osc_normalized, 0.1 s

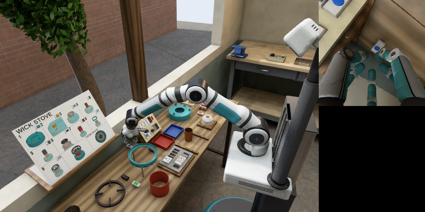R 787 34 99, 33 -22 -92, 57 82 1, 32, tips 0 -24 146, 22 -7 146, 14 19 146, -14 20 147, -23 -7 146. Base. Camera 134 960 1056, 35 -76 -54, -92 -39 -5

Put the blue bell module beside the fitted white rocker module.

[-0.001, 0.000, -0.055, -0.009, -0.008, 0.025, 0.59, 0.000, 0.000, 0.000, 0.000, 0.000, 0.000, 0.000, 0.000, 0.000, 0.000, 0.000, 0.000, 0.000, 0.000, 0.000, 0.000, 0.000, 0.000]
